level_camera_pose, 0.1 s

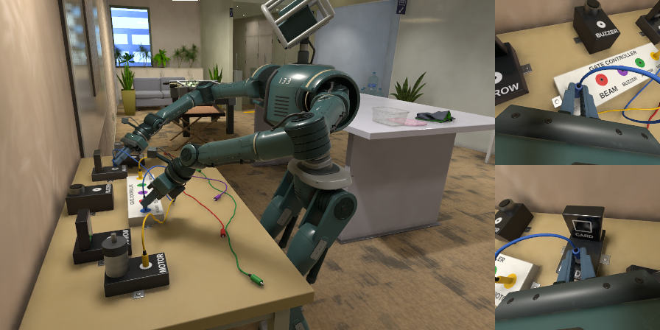R -487 401 1214, -56 60 -57, -71 1 71, 12. L -271 399 858, -69 70 19, 27 0 96, 11. Base. Camera 460, 1 32 95, 100 -2 0
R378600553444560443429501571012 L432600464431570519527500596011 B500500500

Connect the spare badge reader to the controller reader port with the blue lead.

R378602553444560443429501571000 L432601464431570519527500596000
